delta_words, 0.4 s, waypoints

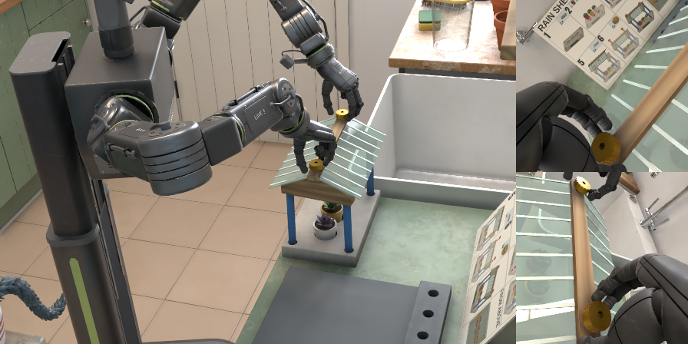R 41 809 1297, 0 100 -1, 81 1 59, 34, tips 12 16 104, 20 62 105, 6 63 105, -8 34 54, -18 34 48. L 110 809 1496, -2 100 0, -84 -1 55, 33, tips 13 -16 104, 20 -63 105, 6 -62 105, -8 -34 54, -18 -32 50. Base. Camera 1043, -5 53 84, 100 8 0

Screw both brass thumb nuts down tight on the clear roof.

R right 2 tipaway 1 ccw 50t500500500i500500500r500500501l501499502 L right 3 away 2 tipaway 1 ccw 49 tipright 1 open 1t500501500r500500501l500500500 B500500500
